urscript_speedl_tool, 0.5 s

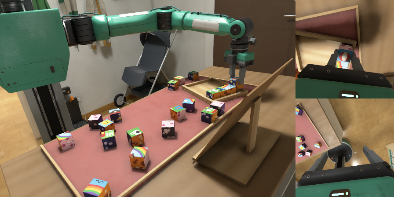R -500 55 373, 0 100 0, -89 0 -46, 110. L 343 312 800, 0 100 2, 38 2 -92, 39. Base. Camera 385, -4 41 91, 99 11 0

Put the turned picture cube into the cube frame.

speedl(in_tool([0.000, 0.000, 0.000, 0.00, 0.00, 0.00]), a=5) # right
rq_move(0) # right
speedl(in_tool([-0.001, 0.005, 0.041, 0.00, 0.00, 0.00]), a=5) # left
rq_move(174) # left
set_base([0.000, 0.000, 0.000])
